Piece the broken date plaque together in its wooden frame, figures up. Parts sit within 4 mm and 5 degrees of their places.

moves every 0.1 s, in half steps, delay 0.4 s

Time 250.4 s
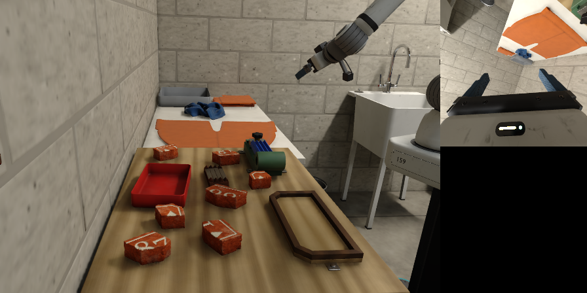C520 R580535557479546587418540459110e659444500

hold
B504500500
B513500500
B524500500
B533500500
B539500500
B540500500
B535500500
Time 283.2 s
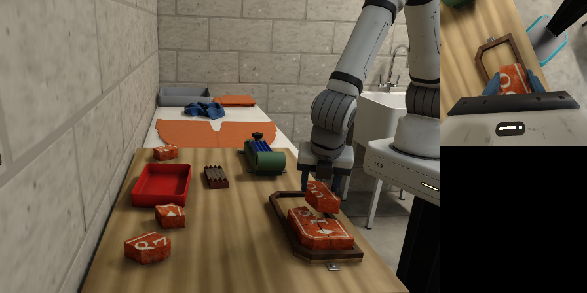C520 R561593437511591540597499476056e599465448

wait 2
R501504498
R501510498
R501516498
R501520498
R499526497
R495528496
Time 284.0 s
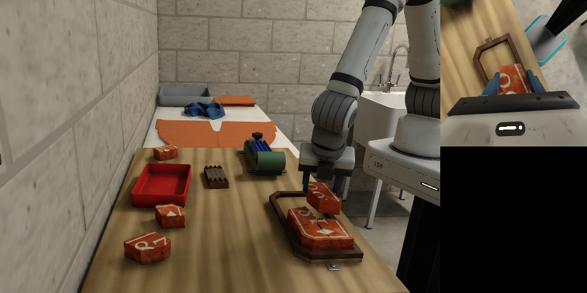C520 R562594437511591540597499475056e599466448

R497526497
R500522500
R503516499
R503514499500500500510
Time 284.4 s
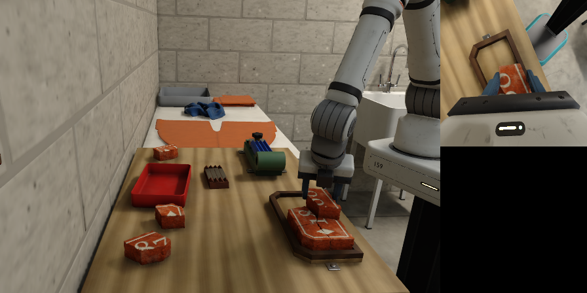C520 R562599436511591540597499476056e596468446

hold
hold
hold
hold
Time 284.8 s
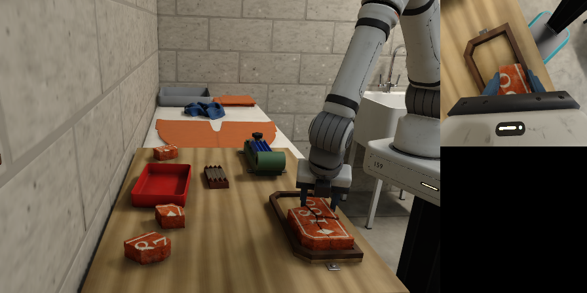C520 R561604436511591540597499475056e594472444

hold
R500480500
R494458498499500502500
R468448488494500506500
R433452475485502514515
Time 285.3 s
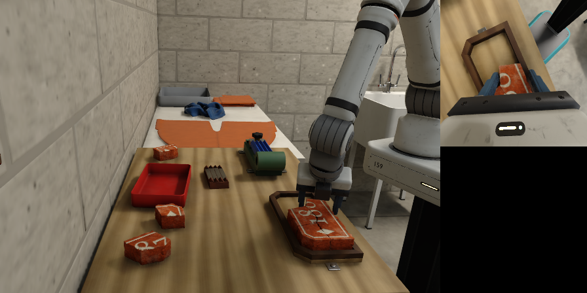C520 R561605436511591540597499475066e593472443

R395472461469502526500
R373488450457502537500
R366498445450504539500
R365500443449506534500
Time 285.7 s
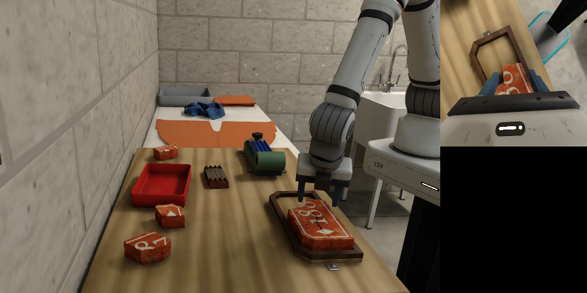C520 R559598435509592538597501476066e596468446

R364500445453506529500
R366498447455506524500
R369498448460506515500
R371500451464508508500
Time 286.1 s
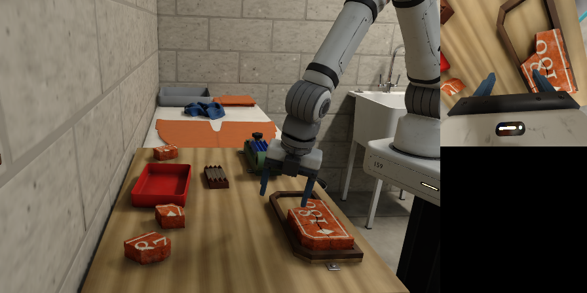C520 R534594425488599511594515471081e594467452

R371502449468506501500
R375504450473506494500
R386510456476504488500
R403518461481504486500
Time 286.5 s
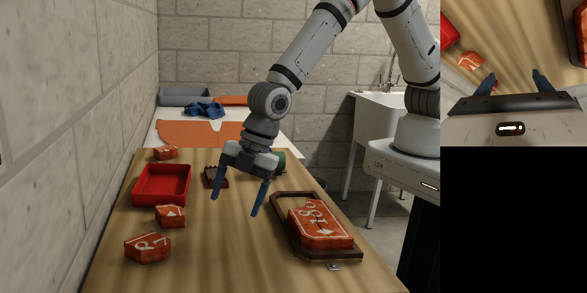C520 R503593413471593479590519460081e580477455

R433524473489502488500
R463526484
R485518493499500497500
R496508499498500499500
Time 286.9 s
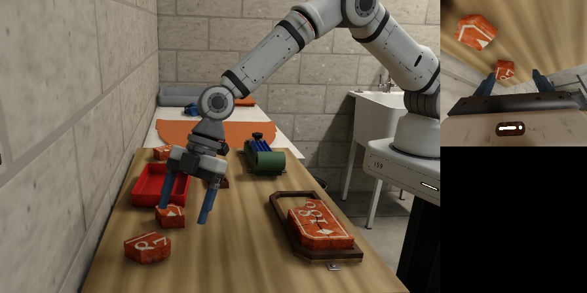C520 R480594405474590465588508454081e569492455

hold
hold
hold
R500516500
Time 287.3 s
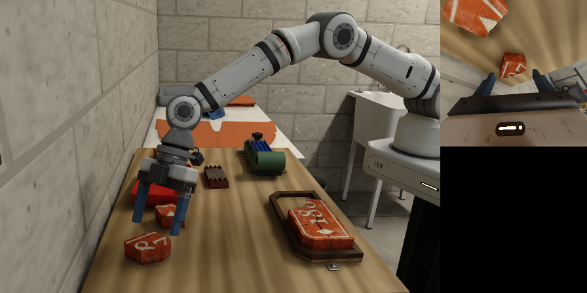C520 R470599401479590461588500453081e561507454

R500534500
R500542500
R500536500
R500518500
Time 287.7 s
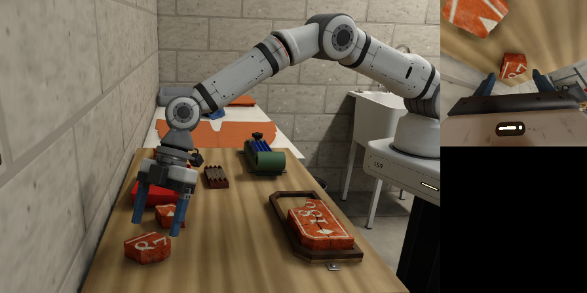C520 R470599401479589460588500453081e561507454

hold
hold
R502500501500502500468
hold
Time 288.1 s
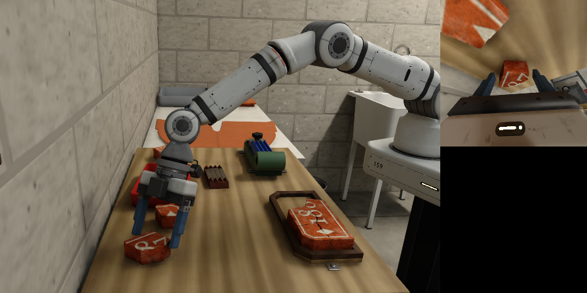C520 R470606401479589460588500453081e560511453

R500500500500500500500
hold
hold
hold
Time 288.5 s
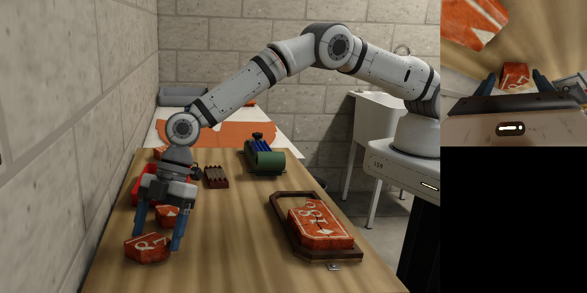C520 R470607401479589460588500453078e559511453

hold
hold
R502482501
R505462504500498500500
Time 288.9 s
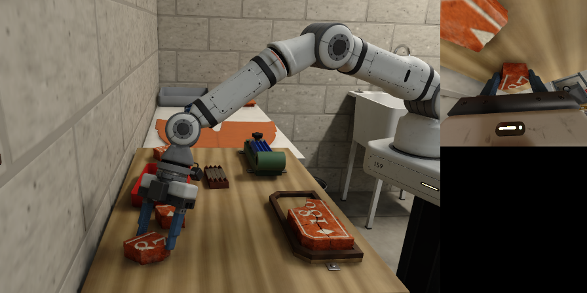C520 R470607401479589460588500453061e559511453

R525440514500492500500
R552434529500486500500
R579444544500476500500
R598462554500466500500
R609478559500460500500
